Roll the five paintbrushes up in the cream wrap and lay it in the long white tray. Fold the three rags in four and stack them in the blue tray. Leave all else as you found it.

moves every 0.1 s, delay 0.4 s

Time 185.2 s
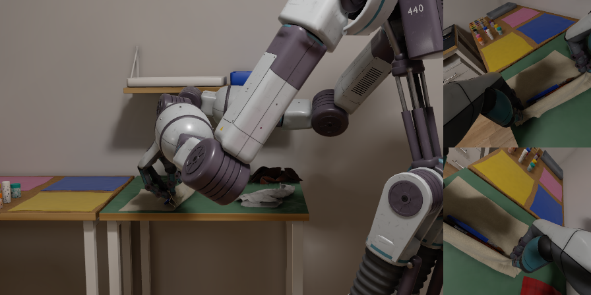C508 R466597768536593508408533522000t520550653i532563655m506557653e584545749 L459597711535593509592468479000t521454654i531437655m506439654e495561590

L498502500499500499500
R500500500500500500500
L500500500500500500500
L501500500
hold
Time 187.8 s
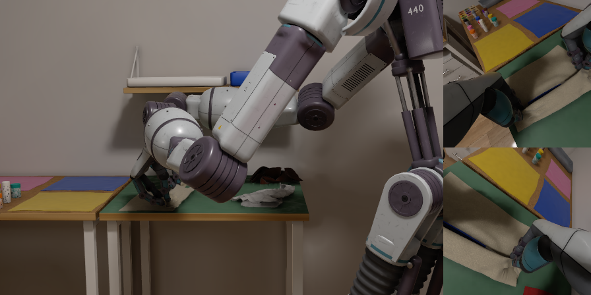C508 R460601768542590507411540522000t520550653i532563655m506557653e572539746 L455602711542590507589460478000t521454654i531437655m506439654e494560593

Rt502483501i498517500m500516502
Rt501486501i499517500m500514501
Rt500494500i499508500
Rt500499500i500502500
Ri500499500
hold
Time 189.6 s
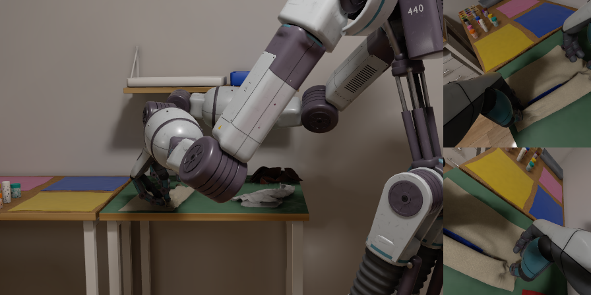C508 R458599768534593510408531524027t521534653i530582655m505581654e576541746 L455602711542590507589460478000t521454654i531437655m506439654e494560593

R497494498503501507500
R496493496503501507500
R498494495502501507500
R498495495502500506500
R498496497502500505500e508503502
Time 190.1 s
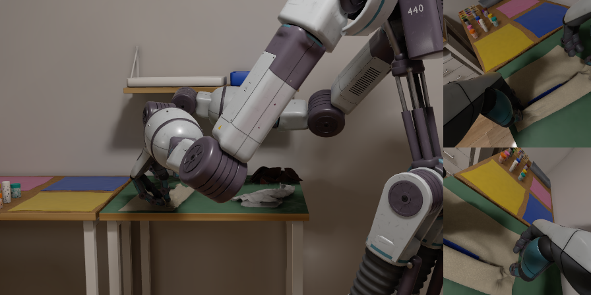C508 R455595768523596514406518527027t521534653i530582655m505581654e581545747 L455602711542590507589460478000t521454654i531437655m506439654e494560593

R498497497501501504500
R500499499
hold
hold
hold
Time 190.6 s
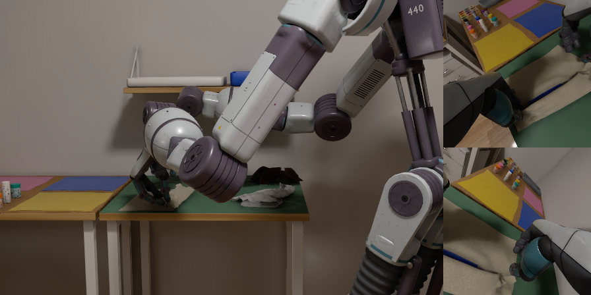C508 R453592766512598518404506529027t521534653i530582655m505581654e585548746 L455602711542590507589460478000t521454654i531437655m506439654e494560593

Lt502481493i498512495m500502498
Lt501493497i498500499m500493500
Lt500507499i499487501m500484501
Lt501512500i499484501m501487500
Lt501515501i500483501m500486501
Lt500508500i500491499
hold
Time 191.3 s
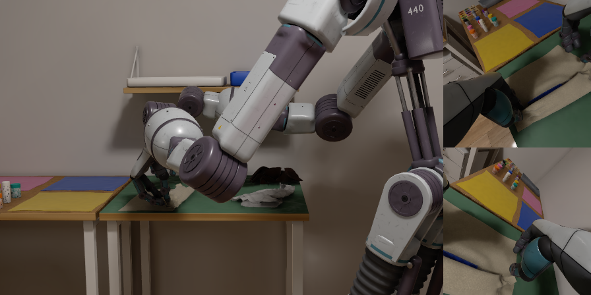C508 R453592766511598518405506529027t521534653i530582655m505581654e586548747 L455602711542590507589460478000t521453653i530436655m505437653e494560593

Li500500499
hold
hold
hold
hold
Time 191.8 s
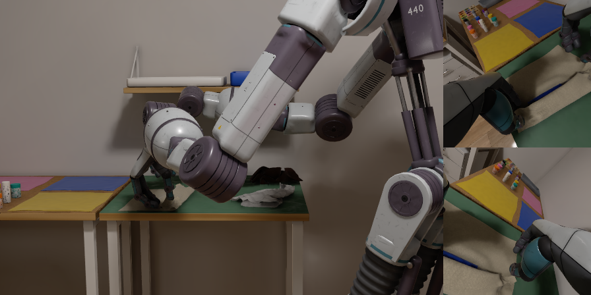C508 R453592766511598518405506529027t521534653i530582655m505581654e586548747 L455602711542590507589460478026t521466653i530419655m506419655e494560593

L499499500
L498498500501500501500
L496496499501500502500
L496495499500500503500
L495494499500500504500
L495494499501500504500
L495494499501500503500
L495493500501499503500e496497496
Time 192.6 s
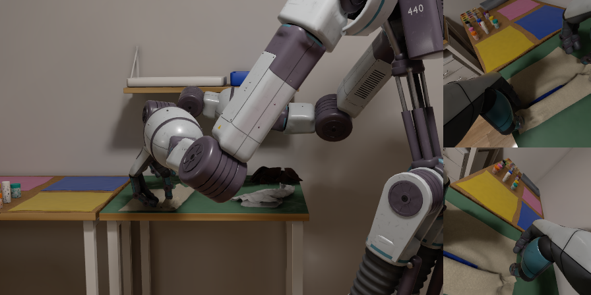C508 R453592766511598518405506529027t521534653i530582655m505581654e586548747 L454601711540591508590462477026t521465653i530419655m506419655e494560592

L495493500501500505500
L496493499501501505500
L497493499501502505500
L496493498502502505500
L497494498502502505500
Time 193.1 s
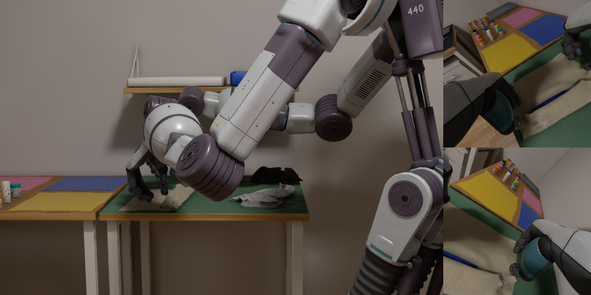C508 R453592766511598518405506529027t521534653i530582655m505581654e586548747 L451597711534594509592469478026t521465653i530419655m506419655e492559591

L497493499502501505500
L496492499502501506500
L496493498501502506500
L497494498501502505500
L498493498502501504500
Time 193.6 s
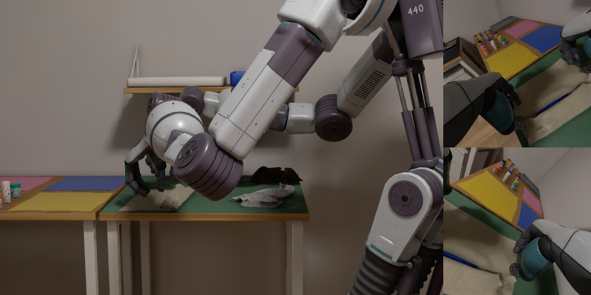C508 R453592766511598518405506529027t521534653i530582655m505581654e586548747 L449594710525596511594479474026t521465653i530419655m506419655e491558587

L498495498502501504500
L498497499501501503500
hold
L500499500
hold
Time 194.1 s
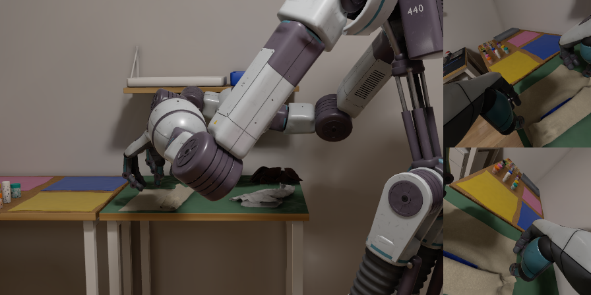C508 R453592766511598518405506529027t521534653i530582655m505581654e586548747 L446590709516598514595489471026t521465653i530419655m506419655e491557584

hold
R502499498499499500500 L498500500500503501500t500502501i500498500m500498500
R504499495 L496500500500506501500t500506501i500494500m500494500
R507499493498499499500 L495500500500508501500t500508500i500491500m500491500
R508499491497498499500 L494500499499511502500t500507500i500493500
R509498490496498499500 L493500499499513503500
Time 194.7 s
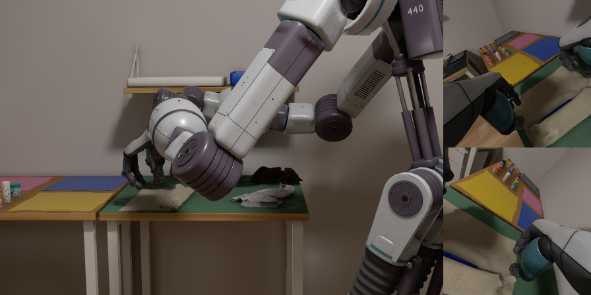C508 R453592766511598518405506529027t521534653i530582655m505581654e586548747 L446589709514598514595491469026t521465653i530419655m506419655e491556582

R510499490496498498500 L492500499500513503500
R509499489496498498500 L493501500500513502500
R509499489496499499500 L493501500500513502500
R508499489496499499500 L493501500500513502500
R508499490496498498500 L493501500500513502500
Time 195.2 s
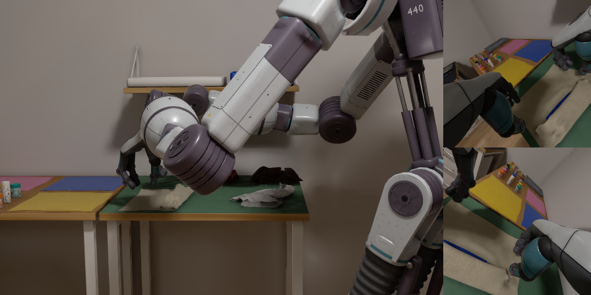C508 R458591761512598513404508526027t521534653i530582655m505581654e589550747 L443589709512599510587494452044t521474653i530410655m506410655e487552579

R508499491496498498500 L494501500500513502500
R508500491496498499500 L494501500500514502500
R508500490496498499500 L493501500500513502500
R508500490496498498500 L494501501500513503500
R507501490495498498500 L495502500500513503500
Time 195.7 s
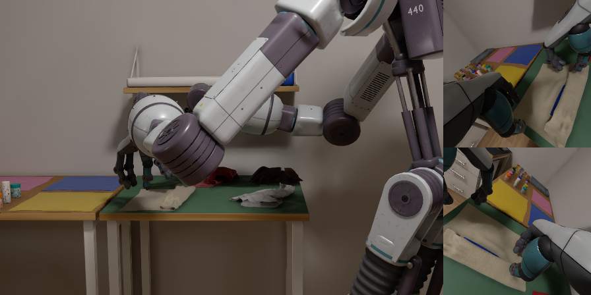C508 R462590755514599506403512522027t521534653i530582655m505581654e592552746 L439590709510599507573497431044t521474653i530410655m506409655e481546576

R506500491496498499500 L494501500500513502500
R506500491497499499500 L494501501500513502500
R506501491 L494503500499513502500
R507502491 L495502501499514502500
R506502491 L495502501500514501500
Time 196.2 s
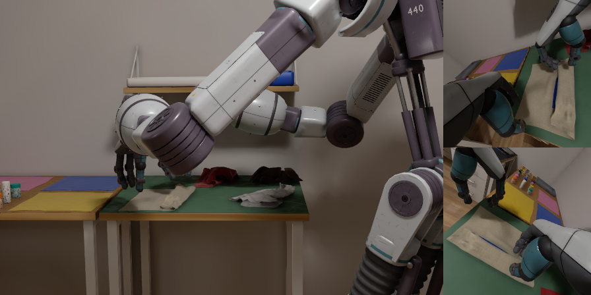C508 R466590749516599499403516517027t521534653i530582655m505581654e595553746 L436591709506600504553500415044t521474653i530410655m506409655e476541574

R506503491 L495503502500513501500
R505503490 L495504502500513501500
R505504490 L495503503500513502500
R505505491 L495503503500513502500
R505505492 L496504504499513501500
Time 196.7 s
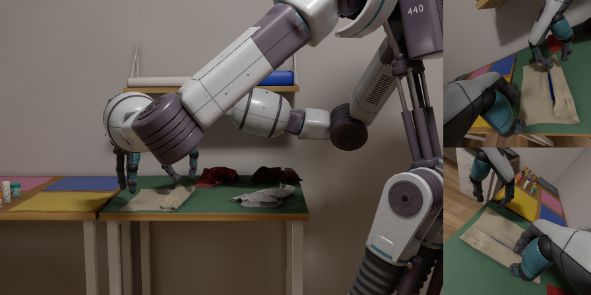C508 R470591744517599498403517516027t521534653i530582655m505581654e598555745 L432592709504600502529500404044t521474653i530410655m506409655e472536575

R504504492 L497504504499512501500
R503504494 L497503503500509501500
R502503496 L498502501500507501500
R501501498 L499501500
hold
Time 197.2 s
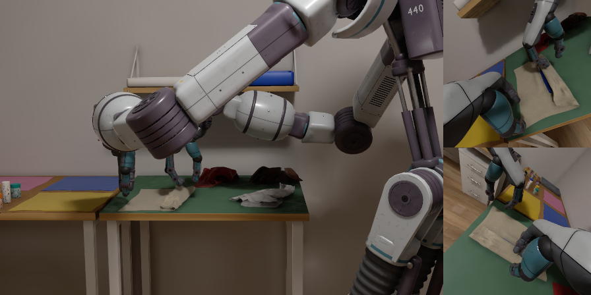C508 R473593739517599498403517516027t521534653i530582655m505581654e600558743 L430594711501600500504500400044t521474653i530410655m506409655e468533579

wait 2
R500501500
R500502500
R500503500
R500504500
R500504500499499500500
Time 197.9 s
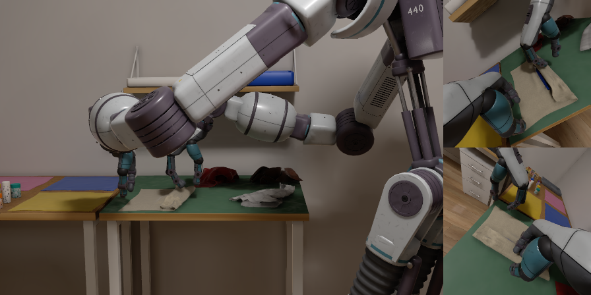C508 R473594737517599498403517516027t521534653i530582655m505581654e601558742 L429595712500600500496500400044t521474653i530410655m506409655e467533582

R500504500
R500503500
R500502500
hold
hold
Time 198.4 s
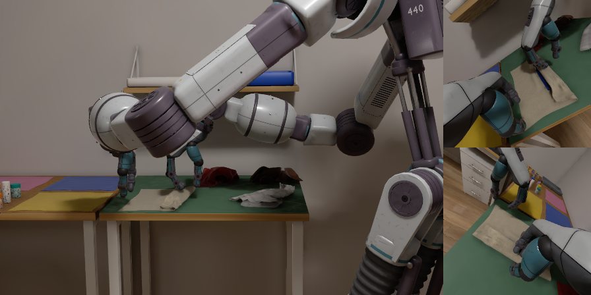C508 R473596737517599497403517515027t521534653i530582655m505581654e601559741 L429595712500600500496500400044t521474653i530410655m506409655e467533582

R499502500
R498503500
R497503500500500499500
R496502501
R495502501
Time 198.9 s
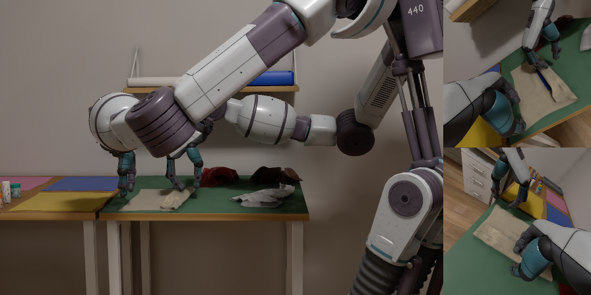C508 R473597737517599497403517515027t521534653i530582655m505581654e602559741 L429595712500600500496500400044t521474653i530410655m506409655e467533582

R494502501
R493501501
R493501502
R493501502
R493500501
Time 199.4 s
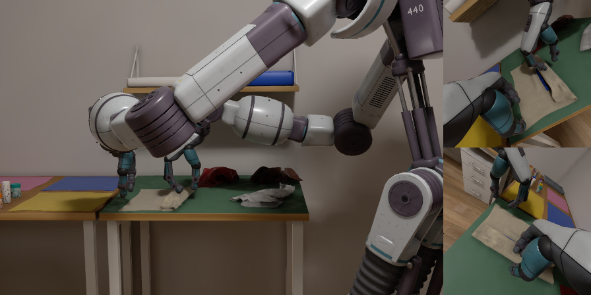C508 R471598737518598497403518515026t521534653i530581655m505581654e600558741 L429595712500600500496500400044t521474653i530410655m506409655e467533582

R495499500
R497500500
hold
hold
hold
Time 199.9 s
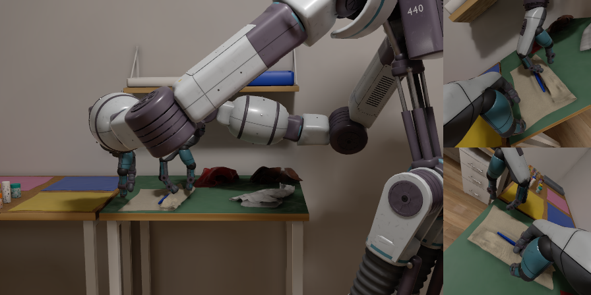C508 R467599738518598497403518515027t521534653i530581655m505581654e596557740 L429595712500600500496500400044t521474653i530410655m506409655e467533582

R500497501500501501500t500497500i500503500m500503500 L506499500502500500500
R501493501500503502500t500494500i500507500m500507500e504500503 L514498500504501500500
R502490502501504503500t500492500i500508500m500508500 L521497500505501500500e505500485
R503488503501505503500i500506500 L526496501507501500500
R502490504501507503500 L527497501508501499500
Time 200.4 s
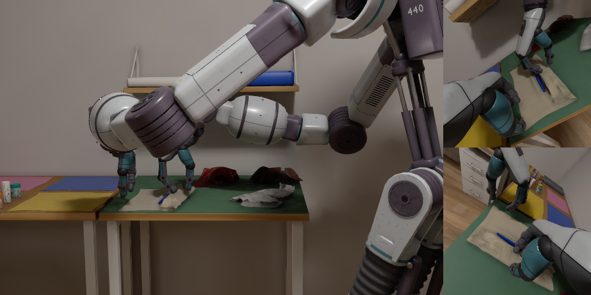C508 R467599738517598497403518515027t521534653i530581655m505581654e595557740 L429595712500600501496501400044t521474653i530410655m506409655e467533582

R502495507501509503500 L525500501508501499500
R501496509502510504500t500499500 L523500502507501499500
R501497512503512504500 L522501503505501499500
R502499514503513504500 L521501504505501500500
R501500517503513505500 L521501504505501500500
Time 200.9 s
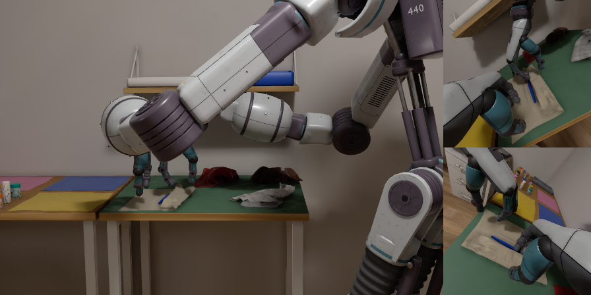C508 R468594740512599497404512526043t521527653i530590655m505590654e598558741 L442593712501599512494512401044t521474653i530410655m506409655e471534574

R501499520503513505500 L519501504505501499500
R502500521503513504500e505498507 L518501505505501499500
R501500525503513504500e505493516 L516503505505501500500
R501500528503513504500e504495510 L515504506505501500500
R501500528502512504500 L513504506505501500500
